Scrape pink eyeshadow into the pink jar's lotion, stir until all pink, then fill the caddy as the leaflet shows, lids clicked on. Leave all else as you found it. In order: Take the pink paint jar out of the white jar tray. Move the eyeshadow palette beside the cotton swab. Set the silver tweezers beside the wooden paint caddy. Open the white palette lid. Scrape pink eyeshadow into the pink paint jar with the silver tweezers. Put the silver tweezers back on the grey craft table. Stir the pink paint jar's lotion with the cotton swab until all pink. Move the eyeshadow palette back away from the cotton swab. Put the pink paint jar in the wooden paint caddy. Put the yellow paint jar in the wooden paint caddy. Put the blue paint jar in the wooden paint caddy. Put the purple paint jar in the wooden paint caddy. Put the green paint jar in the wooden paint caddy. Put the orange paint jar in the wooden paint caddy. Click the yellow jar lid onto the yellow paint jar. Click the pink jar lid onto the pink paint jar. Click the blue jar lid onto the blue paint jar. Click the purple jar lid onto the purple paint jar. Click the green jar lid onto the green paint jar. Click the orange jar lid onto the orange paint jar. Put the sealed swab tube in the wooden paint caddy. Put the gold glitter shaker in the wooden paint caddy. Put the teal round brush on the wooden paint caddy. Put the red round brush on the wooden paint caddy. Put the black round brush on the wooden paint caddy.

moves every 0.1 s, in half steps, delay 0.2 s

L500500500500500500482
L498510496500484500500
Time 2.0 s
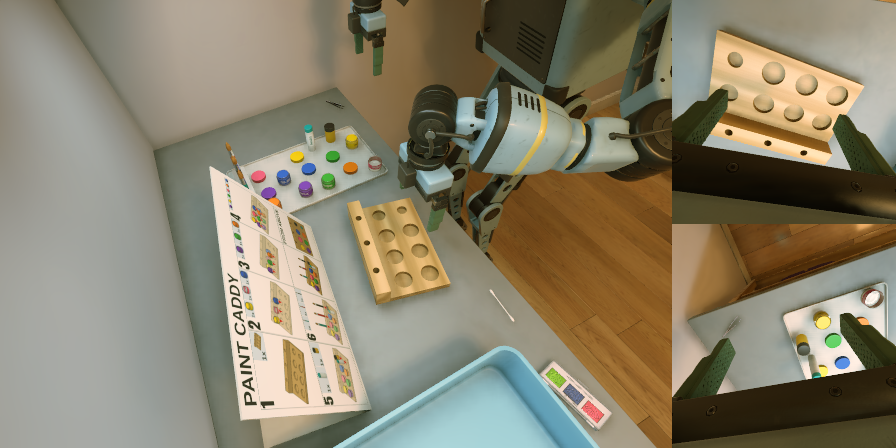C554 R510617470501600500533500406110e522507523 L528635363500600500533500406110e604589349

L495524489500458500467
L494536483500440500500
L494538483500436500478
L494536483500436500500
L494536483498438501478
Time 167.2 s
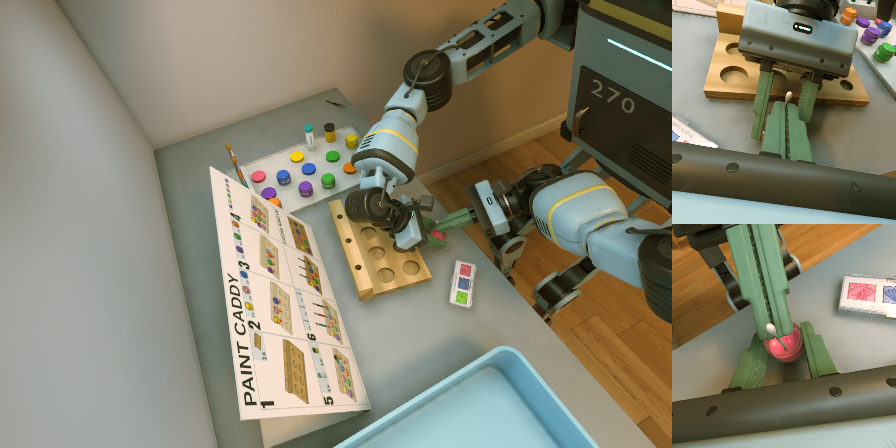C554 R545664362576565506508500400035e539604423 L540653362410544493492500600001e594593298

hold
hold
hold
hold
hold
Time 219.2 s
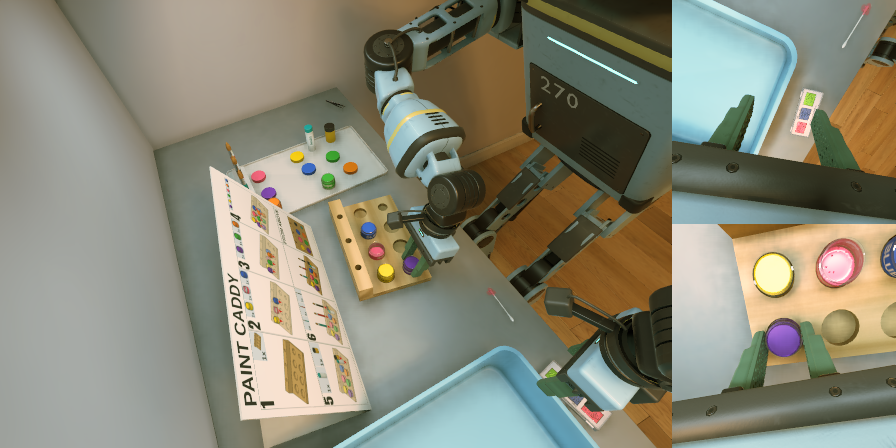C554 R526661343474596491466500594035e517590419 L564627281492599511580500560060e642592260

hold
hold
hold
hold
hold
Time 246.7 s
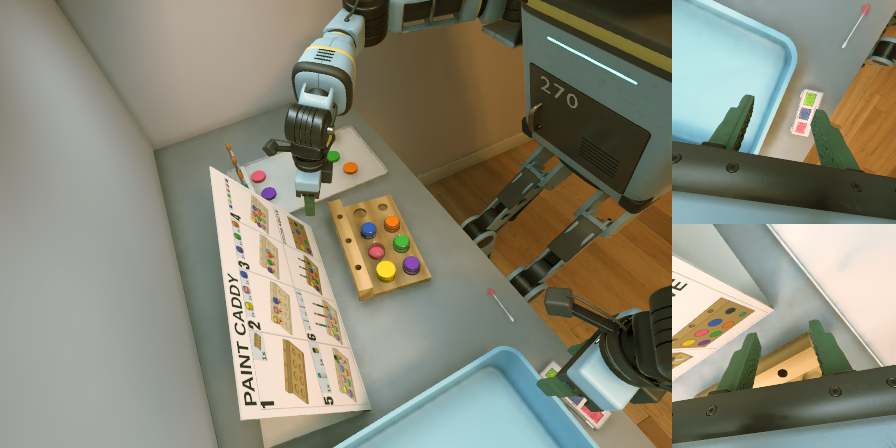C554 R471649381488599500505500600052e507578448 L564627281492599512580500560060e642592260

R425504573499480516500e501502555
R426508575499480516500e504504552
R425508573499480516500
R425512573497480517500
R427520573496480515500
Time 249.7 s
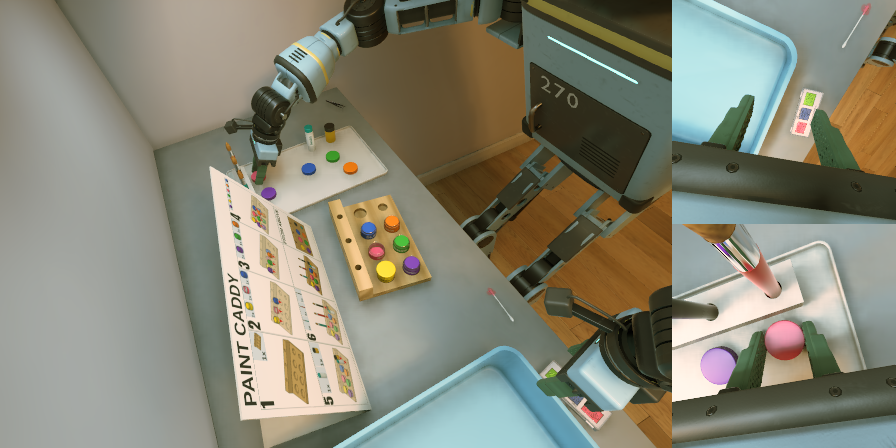C554 R430665419462591486467500594039e509589470 L564627281492599512580500560060e642592260

hold
R500452500
R504412496500498500500
R532426475500490500500e501452529
R566472449500482500500
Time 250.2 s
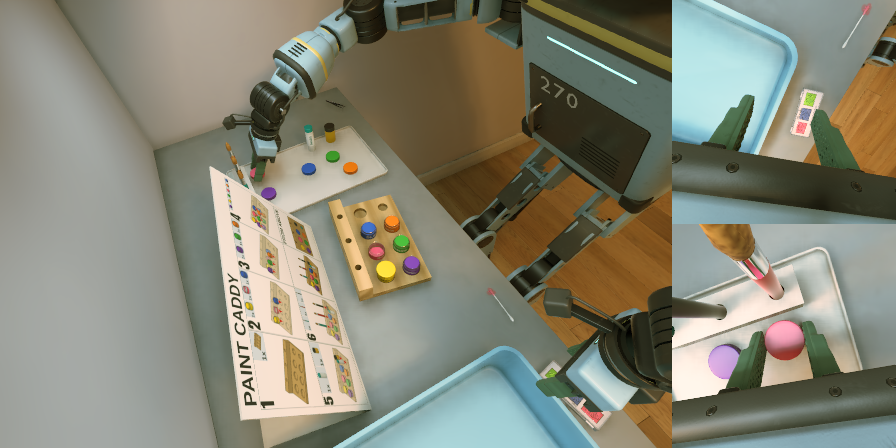C554 R430659419462591486466500594039e509588471 L564627281492599512580499560060e642592260

R579490438500478500500
R580492437499478498500
R580492437499478498500
R582492436500476500500
R582492436500476500500
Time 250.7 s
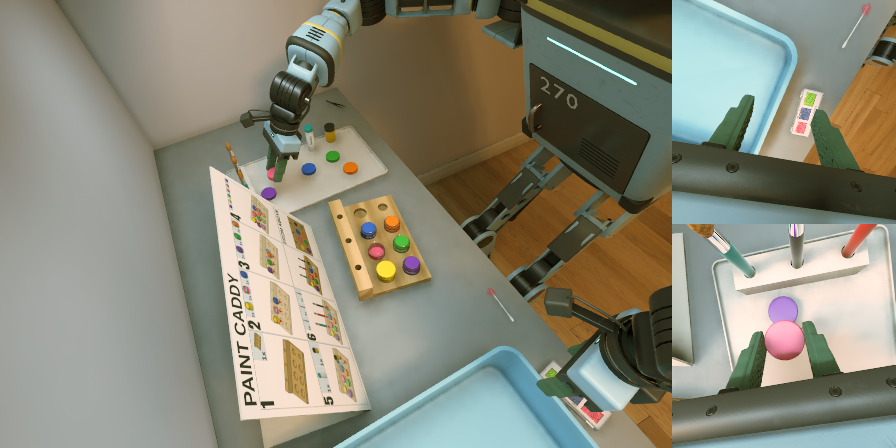C554 R449651405465591480451500587039e510580477 L564627281492599512580500560060e642592260

R580494437500478500500e496488482
R580494437500478500500
R582492436499476498500
R582494436501476497500
R580492437500478500500
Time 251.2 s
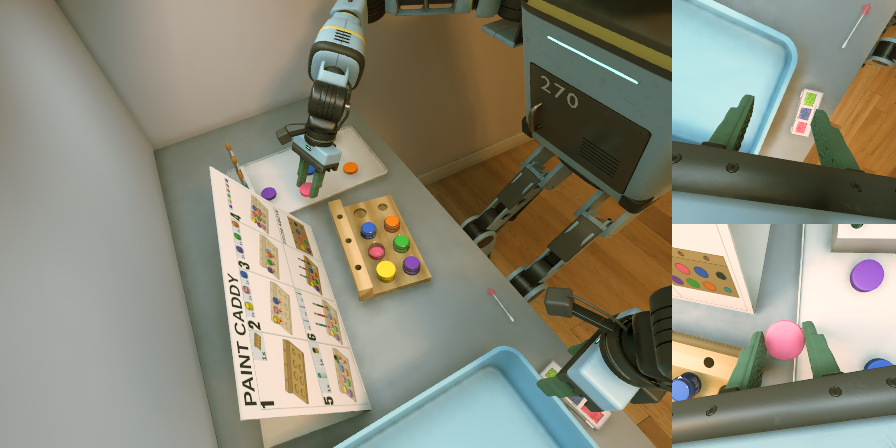C554 R471649388470591472433500574039e509578475 L564627281492599512580500560060e642592260

R582492436500478500500e494492461
R582494436500478500500e494492456
R582500436500476500500e495500449
R581510439499476498500e496508448
R580522440499476498500e499514445
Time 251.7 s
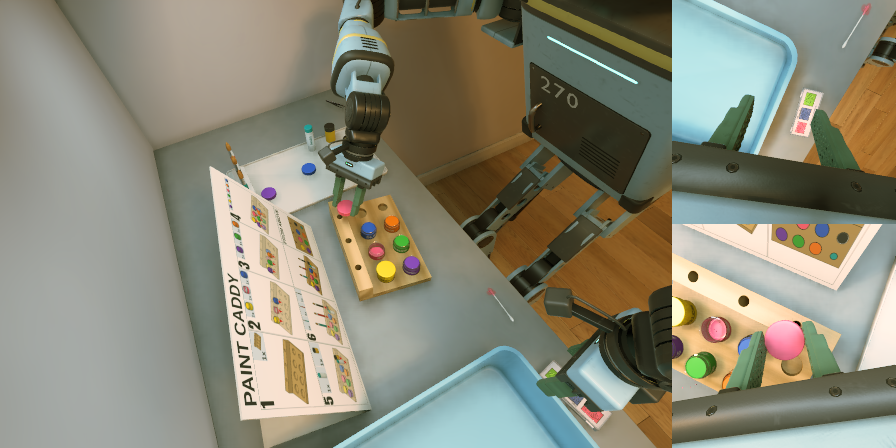C554 R494647370476591467418500558039e507577465 L564627281492599512580499560060e642592260

R571530446500480500500
R544522467500488500500
hold
R500500500
hold
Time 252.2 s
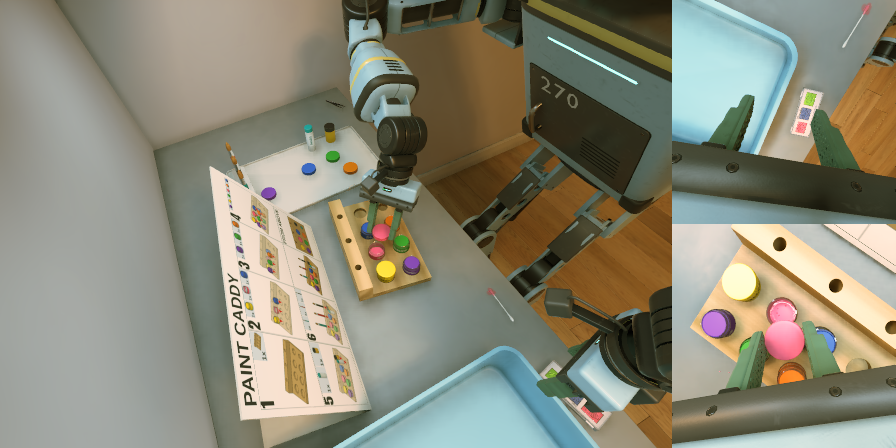C554 R511652358483591463410500543039e507580451 L564627281492599512580500560060e642592260

R498500496
R487506475
R478510457
R484512468
R495512489
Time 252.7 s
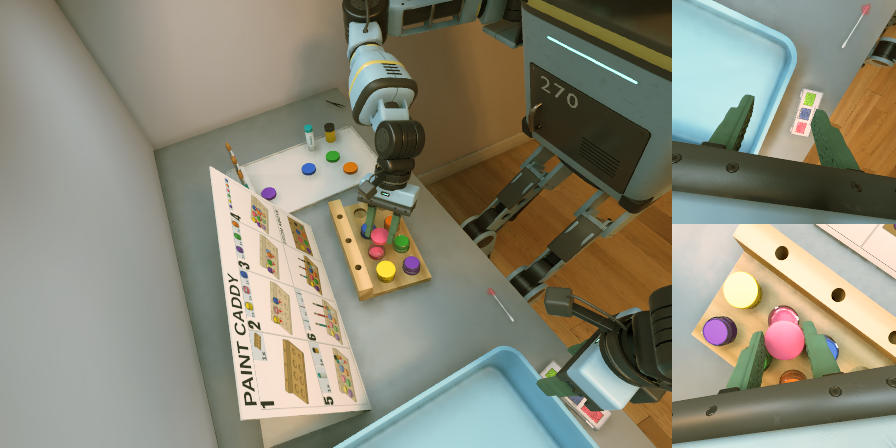C554 R509653354483591463410501543039e507581449 L564627281492599511580500560060e642592260

R500512500
R501512502
R500514500
R500514500
hold
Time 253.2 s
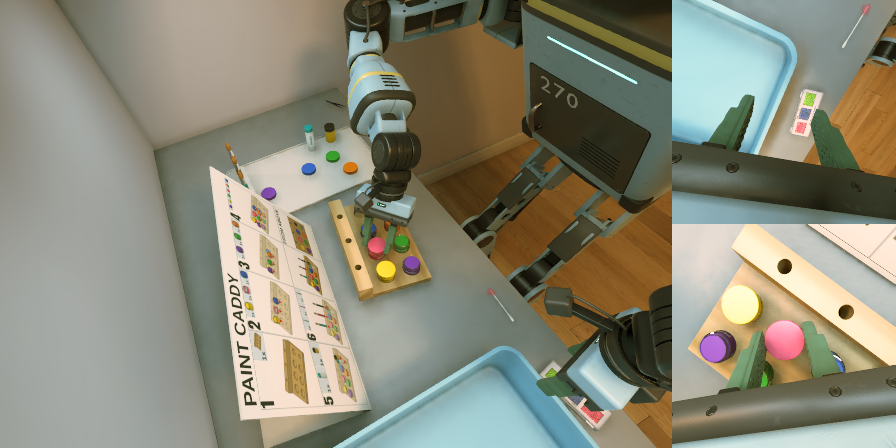C554 R508656352483591463410501543039e508583445 L564627281492599511580500560060e642592260

R501514502
hold
hold
R501506502
R501500502502500499513
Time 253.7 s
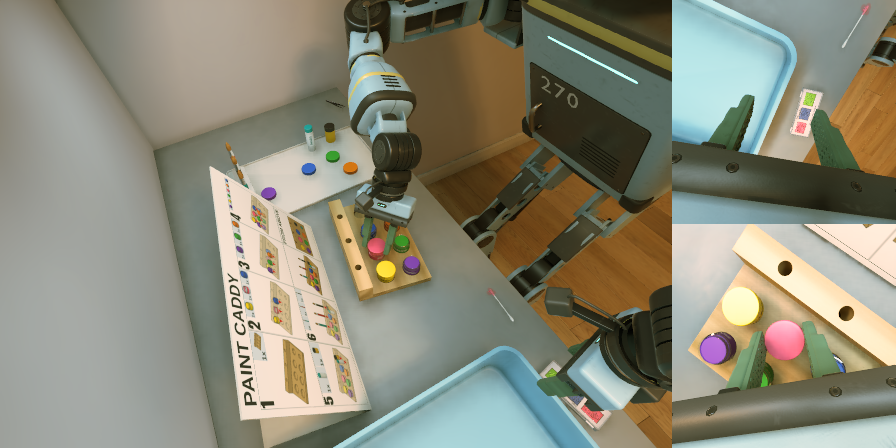C554 R508656351482591462410500543039e508584446 L564627282492599511580500560060e642592260

R500498500
hold
hold
hold
hold
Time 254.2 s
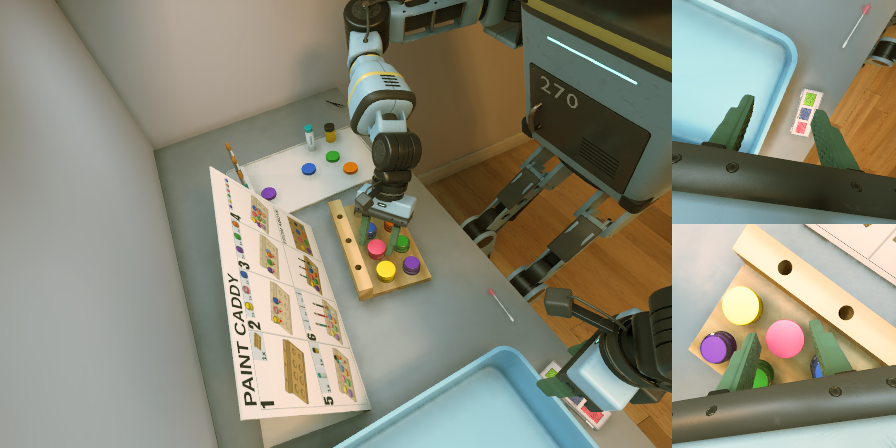C554 R508656352483591463410500543052e508584445 L564627281492599512580500560060e642592260

R498504501
R497510499502500499500
hold
hold
hold
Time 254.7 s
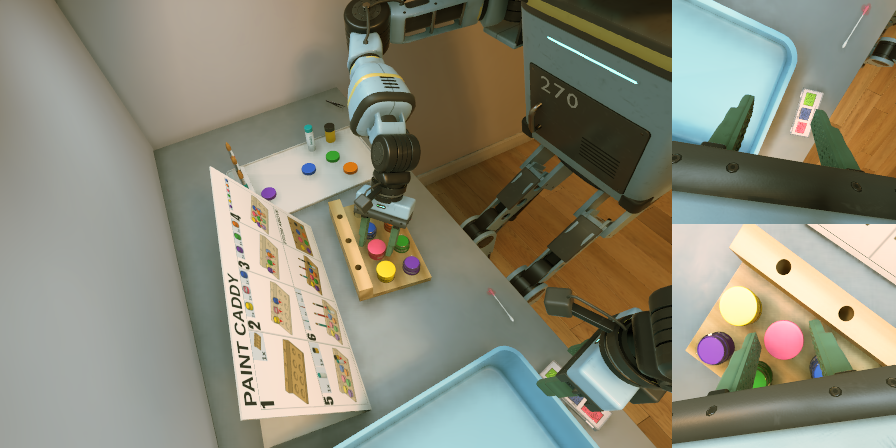C554 R507657351483592464410500543052e508584445 L564627281492599511580500560060e642592260

R501500502500500500480
hold
hold
hold
hold
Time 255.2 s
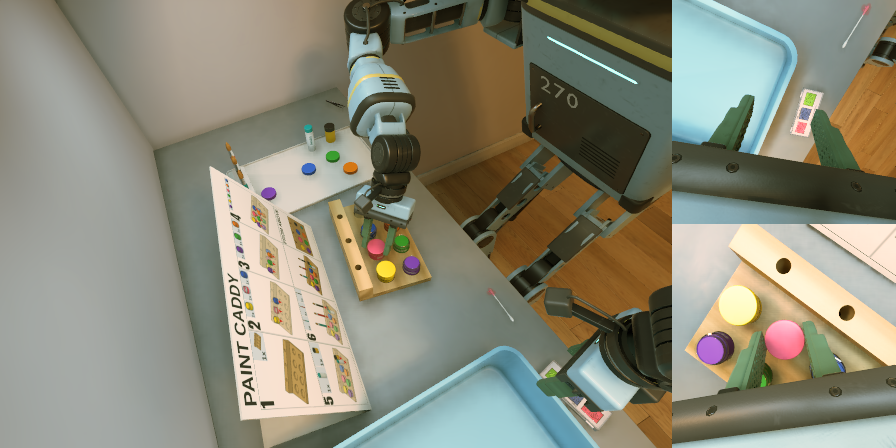C554 R508657352483592464410500543039e508584445 L564627281492599512580500560060e642592260

hold
R500502500500500500490
R500504500
hold
hold
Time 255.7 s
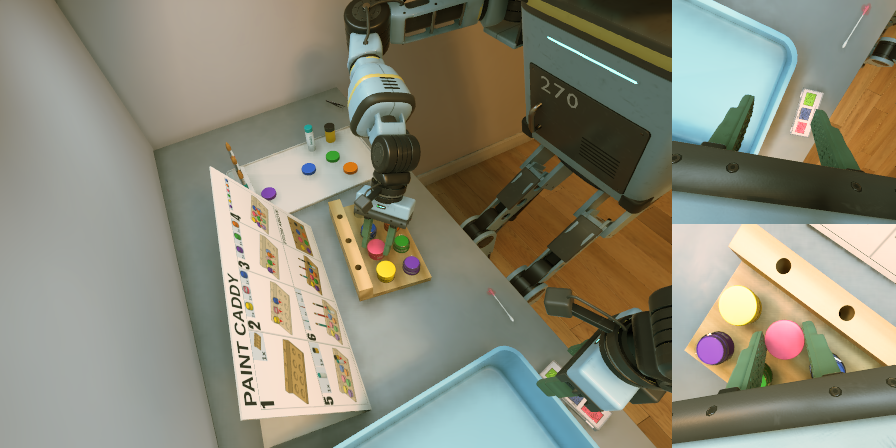C554 R508657352483592464410500543039e508584445 L564627281492599512580500560060e642592260

hold
hold
R499510498
R499516498e501502493
R497522499
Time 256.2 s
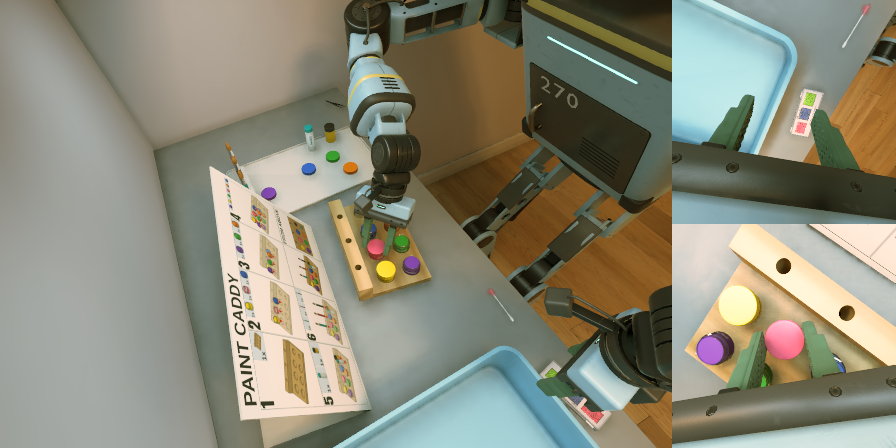C554 R508657352483591463410500543039e508584445 L564627281492599512580500560060e642592260

R496528497
R496528497
hold
hold
R497514499
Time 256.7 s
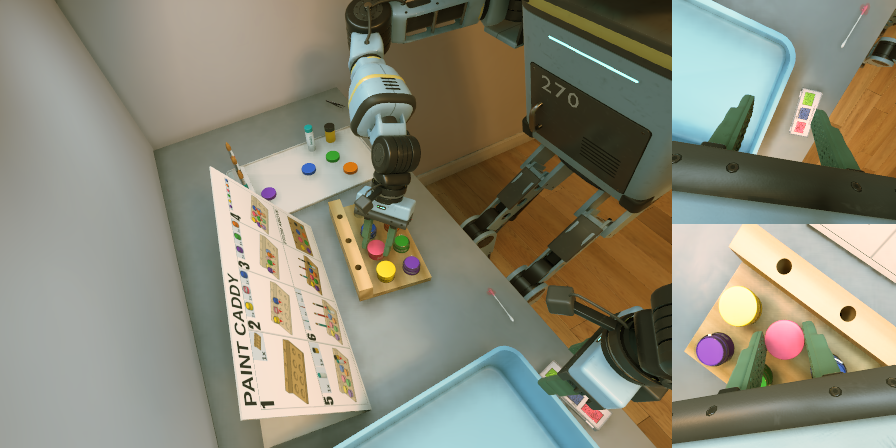C554 R508658351483591463410500543039e508584445 L564627282492599511580500560060e642592260

R498502501502500499513
R498500501
R500498500
hold
hold
